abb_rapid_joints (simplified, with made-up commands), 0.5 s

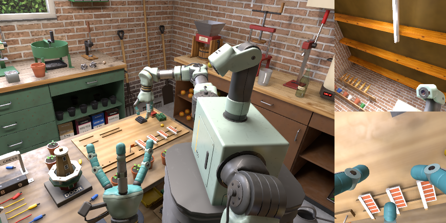R joints 85 104 -95 90 -114 93 -28, 253 -667 124, 5 4 -100, -96 26 -4, 60, tips 0 -38 146, 32 19 146, -33 19 147. L joints 15 22 -10 135 -30 35 -89, 339 115 475, 5 -56 82, -6 82 57, 142, tips 0 82 147, 71 -41 147, -71 -41 147. Torso joints 400. Base. Camera 304 562 813, -13 -87 -48, -99 12 5
T_ROB_R: MoveAbsJ [85.5,104.2,-95.1,90.0,-113.7,93.2,-27.5], v10, fine, tool0;
T_ROB_R: g_MoveTo 59.8;
T_ROB_R: Set_thumb [0.0,-38.0,146.1];
T_ROB_R: Set_index [32.3,18.7,146.1];
T_ROB_R: Set_middle [-33.4,19.1,146.7];
T_ROB_L: MoveAbsJ [14.8,22.3,-9.7,134.7,-29.6,34.7,-88.7], v10, fine, tool0;
T_ROB_L: g_MoveTo 142.1;
T_ROB_L: Set_thumb [0.0,82.0,146.6];
T_ROB_L: Set_index [71.1,-41.1,146.5];
T_ROB_L: Set_middle [-71.1,-41.0,146.5];
Set_torso [400.5];
Set_base [0.0,0.0,0.0];

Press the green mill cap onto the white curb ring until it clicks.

T_ROB_R: MoveAbsJ [83.4,106.3,-105.3,66.6,-102.2,83.6,-77.5], v300, fine, tool0;
T_ROB_R: g_MoveTo 59.4;
T_ROB_R: Set_thumb [0.0,-38.1,146.1];
T_ROB_R: Set_index [31.9,18.7,146.0];
T_ROB_R: Set_middle [-32.9,18.7,146.3];
T_ROB_L: MoveAbsJ [14.8,22.2,-9.6,134.6,-29.6,34.8,-88.7], v10, fine, tool0;
Set_base [0.1,0.1,0.0];
